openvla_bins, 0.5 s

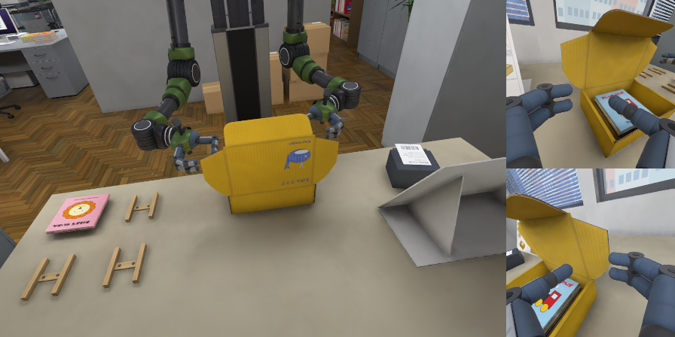R -126 -21 736, 65 53 -54, -75 51 -41, 46, tips 0 -32 129, 12 31 131, -12 31 131. L 194 -106 823, -33 71 -62, -94 -16 31, 46, tips 0 32 129, 12 -31 131, -12 -31 131. Base. Camera 595, -8 -79 -61

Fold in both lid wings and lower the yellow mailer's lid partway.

128 128 128 128 128 128 94 128 128 128 128 128 128 128 128 128 133 157 77 131 138 146 94 128 128 128 128 128 128 128 128 128 128 128 128
